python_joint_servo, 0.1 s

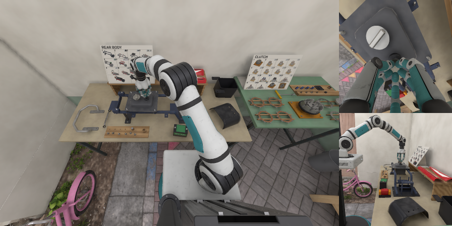R joints -34 47 70 0 63 121, 609 372 253, 0 -1 -100, 6 -100 1, 14, tips 0 -17 146, 14 -7 146, 7 12 146, -9 11 145, -16 -2 146. Torso joints 713. Base. Head 0 57. Camera 13 189 906, 54 0 -84, 0 -100 0
arm.servo_j([-0.596, 0.814, 1.224, -0.006, 1.106, 2.108])
arm.gripper.move(0.014)
arm.move_thumb(0.000, -0.017, 0.146)
arm.move_index(0.014, -0.007, 0.146)
arm.move_middle(0.007, 0.012, 0.146)
arm.move_ring(-0.009, 0.011, 0.145)
arm.move_little(-0.016, -0.002, 0.146)
torso.move(0.713)
base.move(0.000, 0.000, 0.000)
head.move(0.001, 0.996)

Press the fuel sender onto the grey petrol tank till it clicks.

arm.servo_j([-0.595, 0.823, 1.224, -0.006, 1.097, 2.107])
arm.gripper.move(0.000)
arm.move_thumb(0.000, 0.003, 0.134)
arm.move_index(-0.012, 0.011, 0.124)
arm.move_middle(-0.004, -0.014, 0.127)
arm.move_ring(0.004, -0.010, 0.128)
arm.move_little(0.015, -0.007, 0.127)
